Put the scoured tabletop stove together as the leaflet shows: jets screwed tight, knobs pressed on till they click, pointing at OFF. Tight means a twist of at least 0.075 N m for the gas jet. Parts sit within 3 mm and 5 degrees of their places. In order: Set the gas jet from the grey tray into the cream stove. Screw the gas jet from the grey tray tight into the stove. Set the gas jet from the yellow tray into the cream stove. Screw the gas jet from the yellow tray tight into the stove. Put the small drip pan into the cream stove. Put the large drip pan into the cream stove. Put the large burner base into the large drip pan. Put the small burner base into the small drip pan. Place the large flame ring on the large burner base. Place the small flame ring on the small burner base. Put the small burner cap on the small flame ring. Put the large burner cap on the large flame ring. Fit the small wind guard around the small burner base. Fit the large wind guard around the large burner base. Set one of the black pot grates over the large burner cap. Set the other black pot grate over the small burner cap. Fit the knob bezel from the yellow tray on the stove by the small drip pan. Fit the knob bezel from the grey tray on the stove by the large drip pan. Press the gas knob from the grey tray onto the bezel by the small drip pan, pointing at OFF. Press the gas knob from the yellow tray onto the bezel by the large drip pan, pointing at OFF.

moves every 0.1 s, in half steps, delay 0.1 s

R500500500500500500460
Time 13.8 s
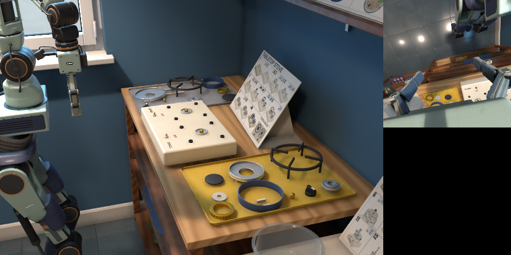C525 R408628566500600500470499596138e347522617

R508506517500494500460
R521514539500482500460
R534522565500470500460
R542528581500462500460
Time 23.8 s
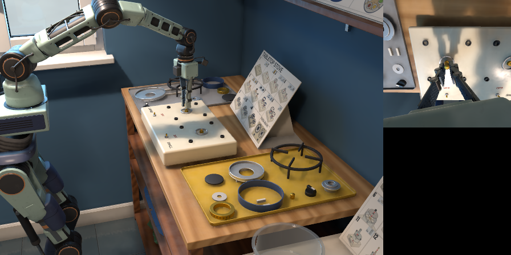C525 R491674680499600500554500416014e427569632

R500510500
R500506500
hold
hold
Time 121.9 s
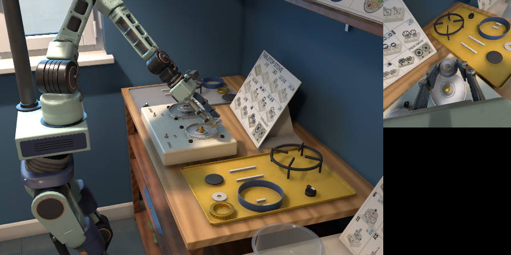C525 R514666625569571483476500403058e405555658

R460508530
R480512516
R494512505
R500508500
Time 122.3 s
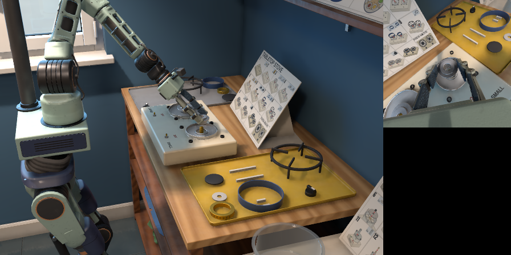C525 R504667632569571484477500403058e394557660

hold
hold
hold
hold
R502506499501500504500
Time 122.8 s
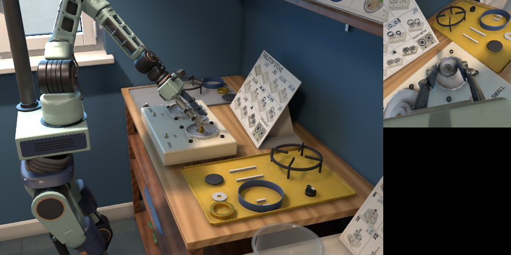C525 R504668632569571484477500403058e395557661

R502512499502500509500
R503518497503498510500
R502520499503500510500
R502520499503500510500
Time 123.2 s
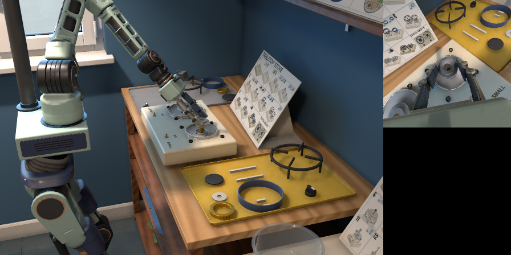C525 R505670632565574485477500403058e400555658

R500518500502500509500
R500514500
R500510500500500503500
R504506499
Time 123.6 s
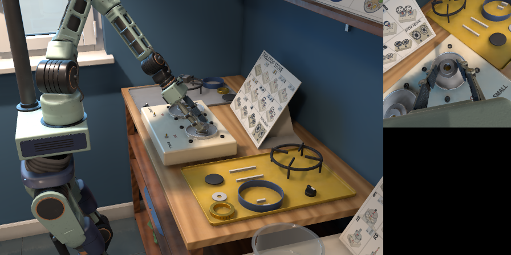C525 R505674632561578486477500403058e406553655

R509502498
R504502499500500497500
R500504500499500493500
R496508501497500490500
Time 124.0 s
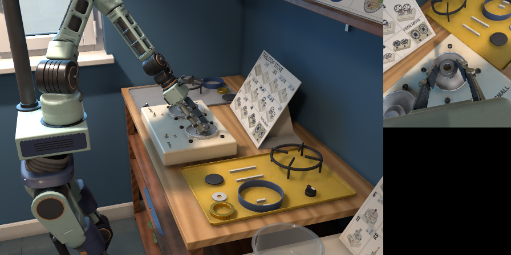C525 R506675632560578486477500403058e408553655

R496506501496500488500
R496506501497500487500
R496506501498500488500
hold
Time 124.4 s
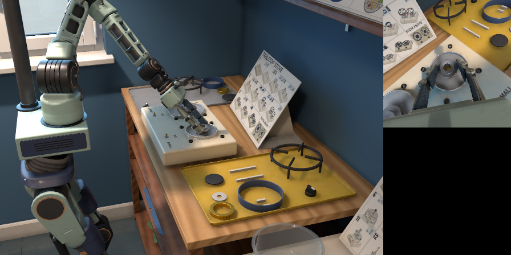C525 R505676632567573484477500403058e400563664

R498502501
hold
hold
hold
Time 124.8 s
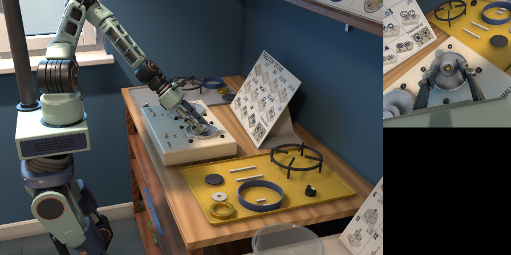C525 R505677632569571484477500403058e397567666

R500502500500500500513
hold
hold
hold
hold
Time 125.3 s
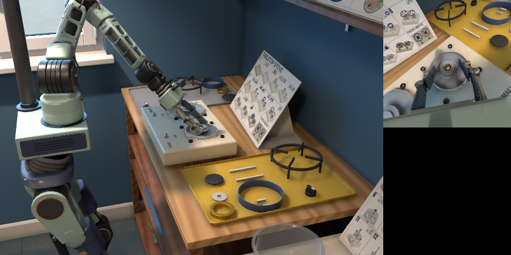C525 R505677632569570484477500403071e397567667

hold
R500474497
R501450489501504502519
R505450455503524510500
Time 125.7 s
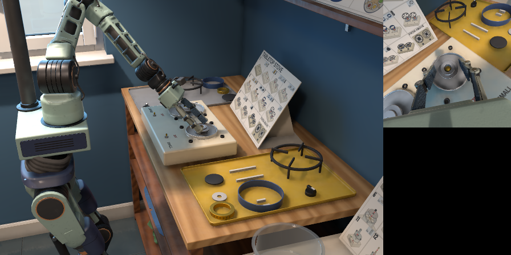C525 R505673632569571484477500403071e396565665

R512470419505542516500
R517492404508544517500
R515508398507542515500
R514514396511552517500e600474433
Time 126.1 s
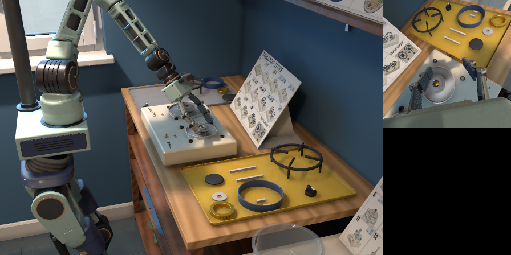C525 R507668614554578470450500413090e409549651

R514518399516564520500e607480419
R514518396521566519500e606488412
R515518398520560515500
R512518398520556512500
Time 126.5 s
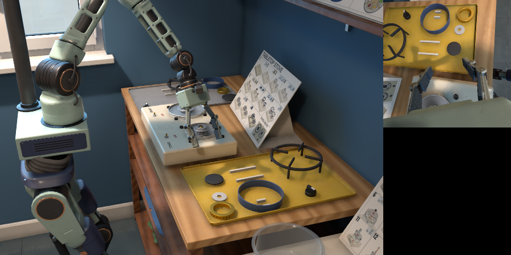C525 R510672592526588461417500444090e431545635

R514520396522556508500
R514518396522556505500
R514518396522556505500e566522413
R515518398522556502500e559526411
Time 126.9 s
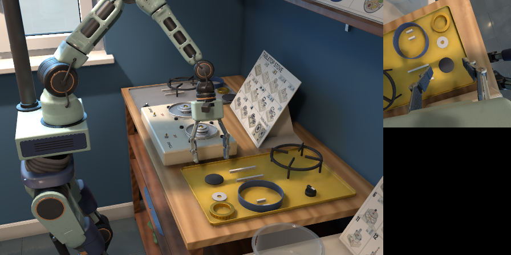C525 R513676570505595469401500485090e449548616

R515518398524556498500e551528407
R514518396523556497500
R515518401521554494500
R515518403521554491500
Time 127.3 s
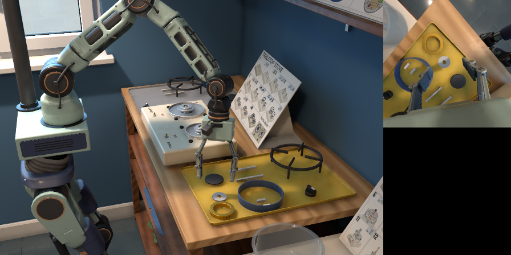C525 R516680548495599487404499528090e461554597

R513518415518548491500
R510518433511536491500
R507520458508522494500
R503516482
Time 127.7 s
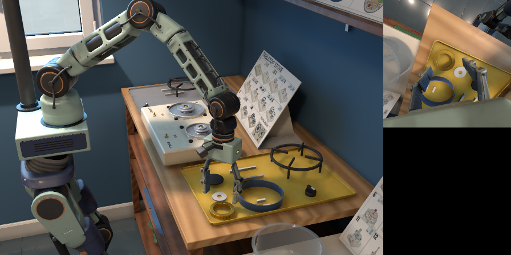C525 R519684531499600499417499556090e466561579

R499512493
R501506502499500498500
hold
R500500500
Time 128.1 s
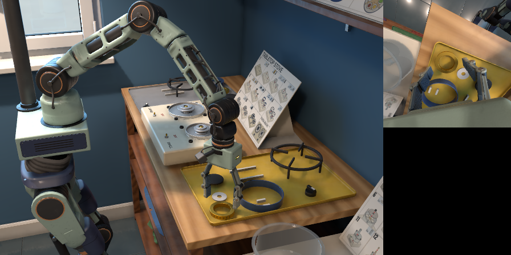C525 R519686529500600500419500559090e467563575

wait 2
R502518499500500500493
R504534499
R503538500
R501530502
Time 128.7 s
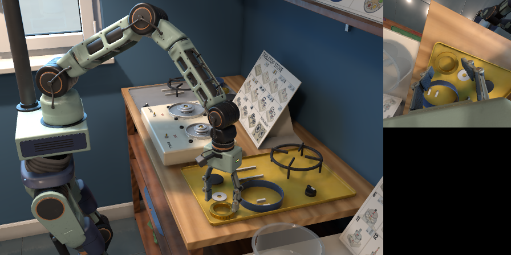C525 R520690529500600500419500558083e468566575

R500520500
R502510499
R500504500
hold
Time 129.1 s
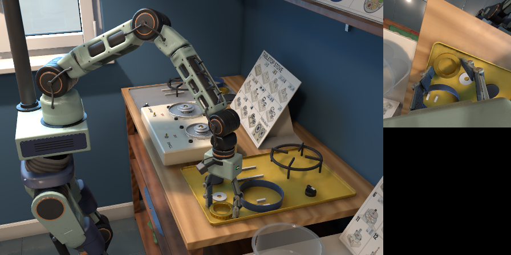C525 R520695529500600500419500558083e470568574

hold
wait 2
R500500500500500500460
R500500500500500500460
R500500500500500500460
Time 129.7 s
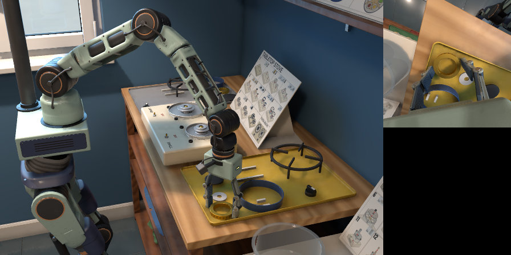C525 R520695529500600500419500558077e470568574

R500500500500500500490
R500500500500500500490
R500500500500500500490
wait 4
R500476500e497490513
R500448500e488474517
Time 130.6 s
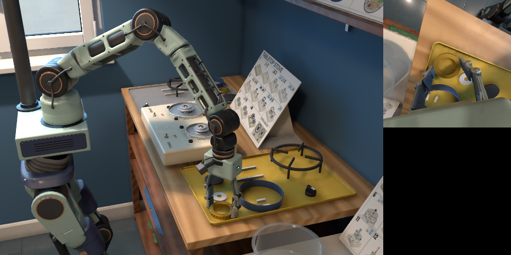C525 R520695529500600500419500558075e470568574

R500422500
R499410498
R500414500
R500426500
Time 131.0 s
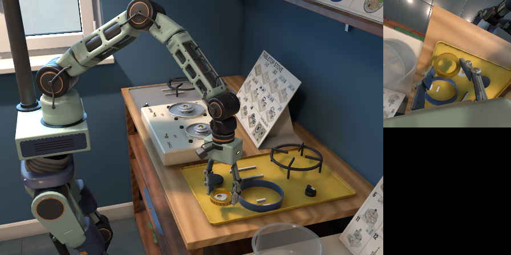C525 R520680529501600500419500558075e465560577

R500448500
R500470500
R503484500
hold
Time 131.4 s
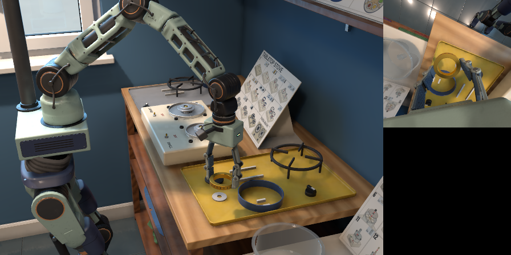C525 R520668529500600500419500559075e461555578

R500500500
hold
hold
B500502500
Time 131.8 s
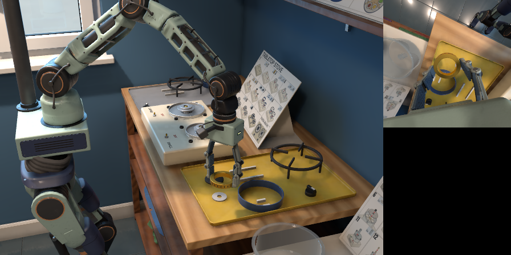C525 R520668529500600500419500558075e461554578

B500505500
B500508500
B500512500
B500516500
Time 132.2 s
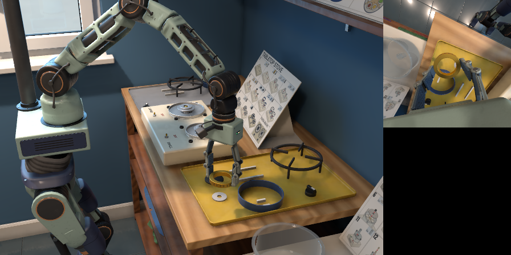C525 R519668531500600500419500558075e460555580

B500519500
B500522500
B500525500
B500527500
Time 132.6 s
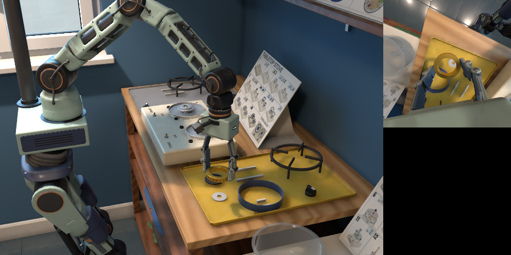C525 R517668539500600500419500558075e458555588

B500530500
B500532500
B500534500
B500536500
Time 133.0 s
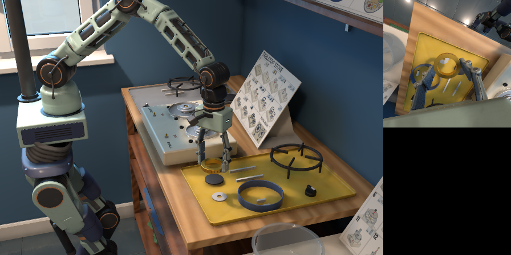C525 R513668551500600500419500558075e454554600

B500537499
B500537499
B500537500
B500538500
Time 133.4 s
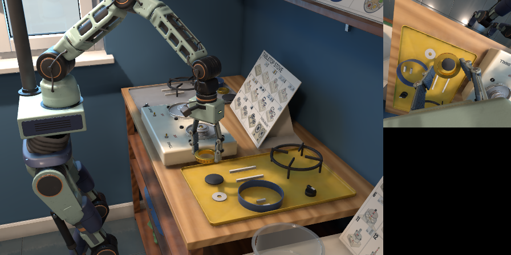C525 R508668567500600500419500559075e449554616

B500538500
B500538500
B500538500
B500536500
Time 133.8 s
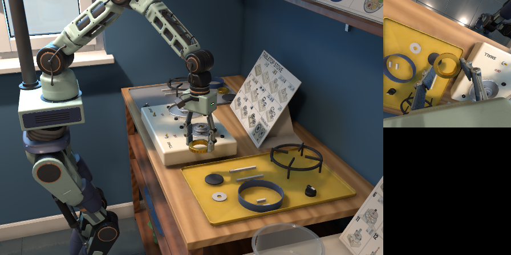C525 R503668583500600500419500559075e444554632

B500535500
B500532500
B500530500
B500528500
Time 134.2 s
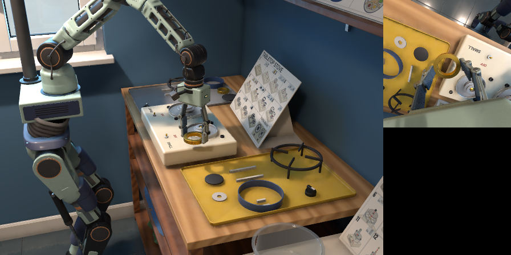C525 R499668597500600500419500559075e440554646

B500527500
B500523500
B500520500
B500517500
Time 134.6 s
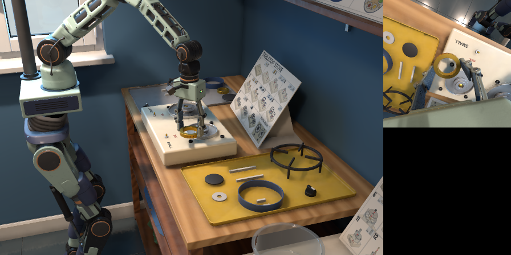C525 R495668608500600500419500559075e436554657

B500514500
B500511500
B500507500
hold
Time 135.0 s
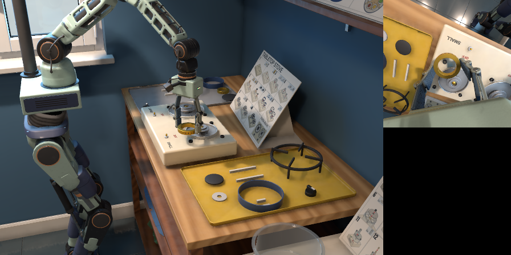C525 R493668615500600500419500559075e434554664

hold
hold
hold
hold
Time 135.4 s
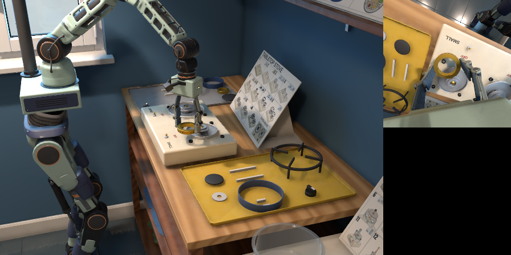C525 R493668615500600500419500559075e434554664

R500498526500508500500
R497498554500516500500
R497496579500522500500
R498496594500526500500
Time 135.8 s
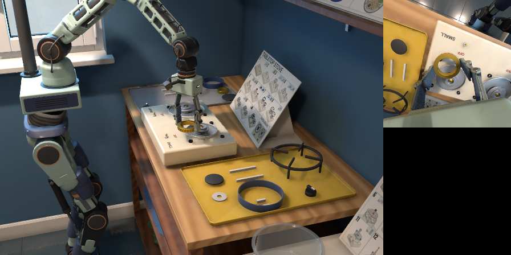C525 R493668621500600500423500563075e433553668

R499496601500528500500
R498496607501530502500
R496498603501530502500e484492567
R498498599500528500500
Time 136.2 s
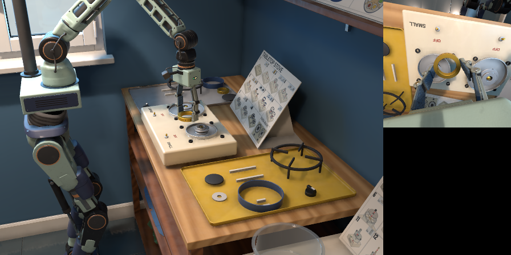C525 R492667643500600500438500578075e429549681

R498496602500528500500
R498496602501528502500
R497498595501528502500
R498502587501526502500
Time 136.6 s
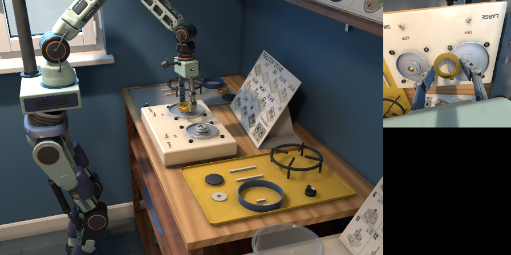C525 R492666665500600500456500590075e425547694

R497506567500520500500
R498510542502512499500e495508529
R499512521e501508517
R501510504e504504502
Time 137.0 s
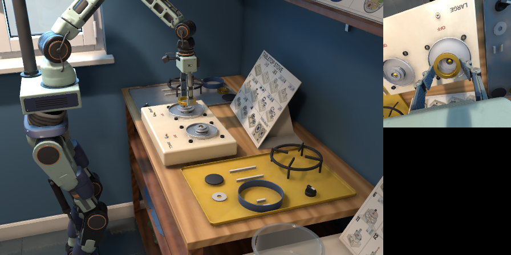C525 R491668680500600500471500596075e423548703

Re503502497
R500500500
hold
hold
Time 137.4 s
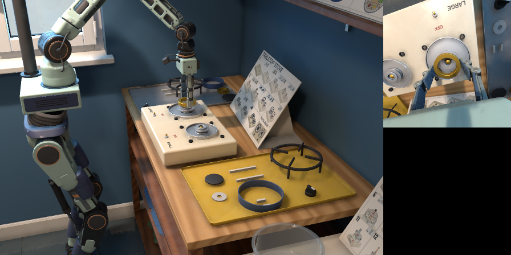C525 R492669680500600501471500596075e423549703

hold
R496502501501500494500
R491504502503500487500
R488506502505500483500
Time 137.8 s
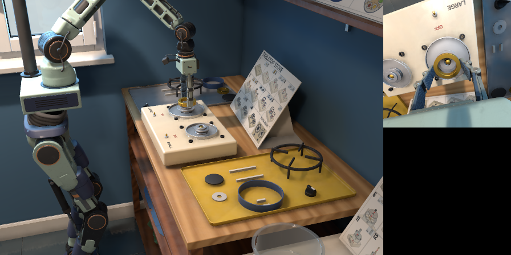C525 R491670680501600501471500596075e422548703

R490506500506500485500
R494508499502500490500
R499508498501500494500
R504506502
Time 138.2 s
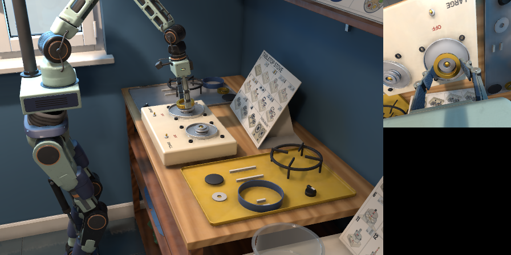C525 R489671681512599504471500596075e419544700

R507502502
R507502502498500504500
R503504500498500507500
R501504502498500510500
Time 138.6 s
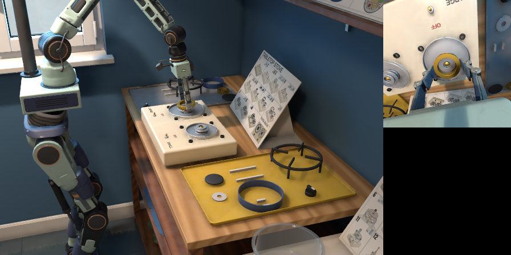C525 R490672681512599503471500596075e420545701

R500504500497500513500
R500504500496500514500
R500506500496500511500
R500502500498500507500
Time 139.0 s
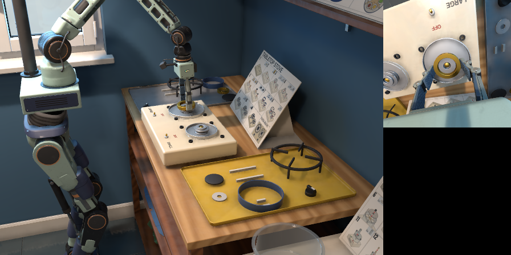C525 R491674681503600501471500596075e423549703

hold
hold
hold
hold
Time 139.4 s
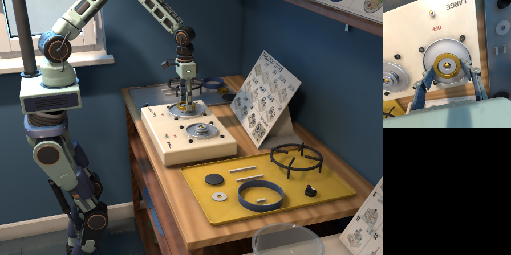C525 R491674681500600500471500596075e424551704

R500500500500500500510
R500500500500500500508
hold
hold
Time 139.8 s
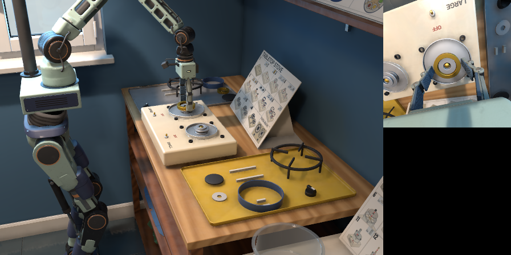C525 R491674681500600500471500596083e424551704

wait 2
R501476504
R506452513498506501492
R518456542499528508500
R533478573498554517500
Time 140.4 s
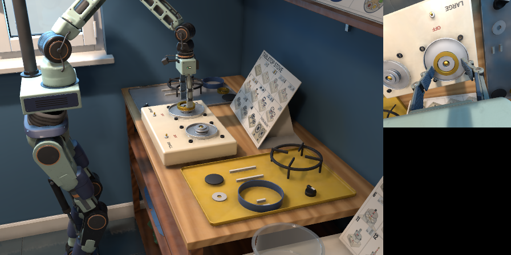C525 R491669682500600500473500596081e422549705

R543496591498564520500
R545502597499564518500
R540508591503558516500
R540516588507556515500
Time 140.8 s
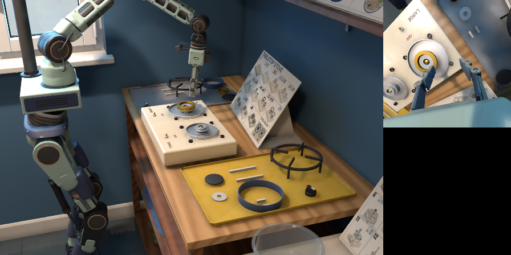C525 R499666700487599501515501599075e429561713

R540524588510560515500
R542524590513568516500e547578491
R542524594514568514500
R544526596516568513500
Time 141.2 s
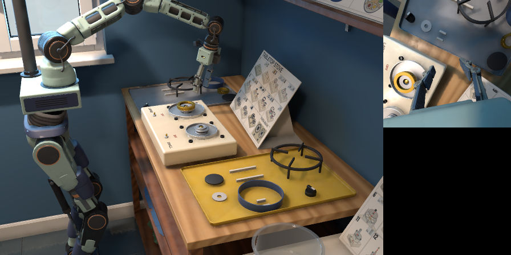C525 R509669720478597514558501581075e439577713

R544524593519566511500
R547524593519566508500
R548522595521564506500
R547524596521564504500
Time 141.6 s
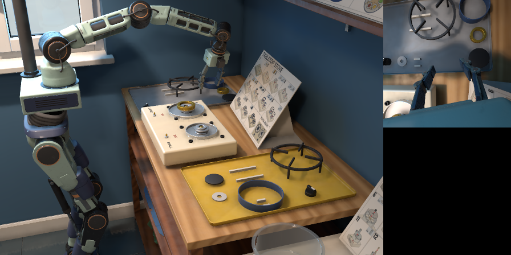C525 R518674740482592535590501544075e445590710

R548524595521566501500
R548522595520566499500
R545520587519564498500
R540522575517560496500e474492547
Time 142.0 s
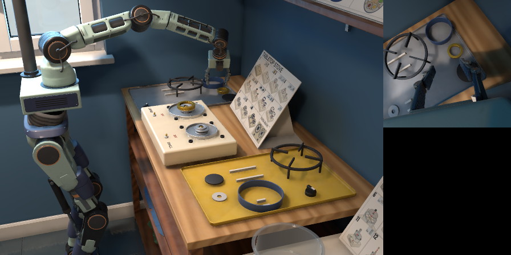C525 R528679761501585552600501497075e444594713

R530520556513542494500
R522520536507524497500
R511518517503512497500
R504514505
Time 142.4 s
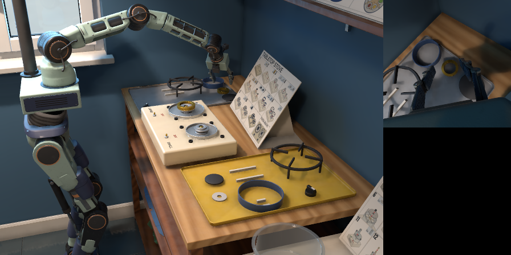C525 R535683774519580556594501466075e441595720

hold
hold
hold
hold
